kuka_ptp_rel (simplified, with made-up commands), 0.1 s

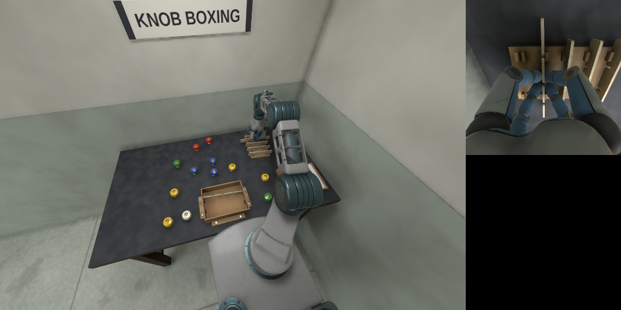R joints 48 -38 55 64 1 61 -138, 665 -218 37, 0 0 -100, -60 80 0, 13, tips 0 -16 157, 16 0 157, 0 16 158, -15 0 158. Torso joints 574. Base. Camera 13 140 742, 61 -19 -77, -30 -95 0

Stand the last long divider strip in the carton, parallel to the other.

GRIP(0.0)
SET_thumb({thumb_x 0.0, thumb_y 2.9, thumb_z 0.1})
SET_index({index_x 2.1, index_y 0.0, index_z 0.2})
SET_middle({middle_x 0.0, middle_y 2.1, middle_z 0.2})
SET_ring({ring_x -2.2, ring_y 0.0, ring_z 0.3})
